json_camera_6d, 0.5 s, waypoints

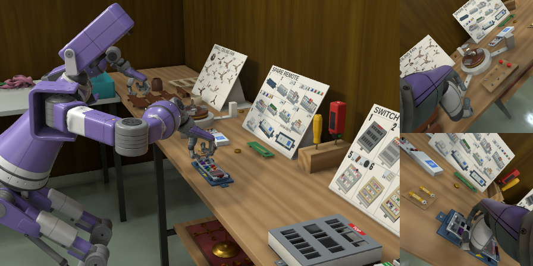R 14 94 1705, 6 97 23, 95 -13 29, 10, tips 18 28 107, 19 62 108, 6 45 64, -10 43 56. L -280 -172 2217, 3 94 33, -99 7 -11, 10, tips 17 -29 106, 18 -65 108, 6 -43 74, -10 -41 66. Base. Camera 696, -3 -94 -34
{"right": {"position": [0.014, 0.094, 1.705], "rotation": [-0.316, -0.202, 0.927, 0.946, -0.134, 0.294], "gripper": 0.010, "thumb": [0.018, 0.028, 0.107], "index": [0.019, 0.062, 0.108], "middle": [0.006, 0.045, 0.064], "ring": [-0.010, 0.043, 0.056]}, "left": {"position": [-0.280, -0.172, 2.217], "rotation": [0.125, 0.323, -0.938, -0.992, 0.071, -0.108], "gripper": 0.010, "thumb": [0.017, -0.029, 0.106], "index": [0.018, -0.065, 0.108], "middle": [0.006, -0.043, 0.074], "ring": [-0.010, -0.041, 0.066]}, "base": [0.000, 0.000, 0.000]}

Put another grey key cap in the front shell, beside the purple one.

{"right": {"position": [-0.006, 0.019, 1.625], "rotation": [-0.318, -0.215, 0.924, 0.947, -0.129, 0.296], "gripper": 0.007, "thumb": [0.018, 0.030, 0.107], "index": [0.019, 0.062, 0.108], "middle": [0.006, 0.044, 0.074], "ring": [-0.010, 0.040, 0.065]}, "left": {"position": [-0.210, -0.189, 2.334], "rotation": [0.497, 0.278, -0.822, -0.867, 0.190, -0.460], "gripper": 0.010, "thumb": [0.017, -0.029, 0.106], "index": [0.018, -0.065, 0.107], "middle": [0.006, -0.043, 0.075], "ring": [-0.010, -0.041, 0.066]}, "base": [0.000, 0.000, 0.000]}
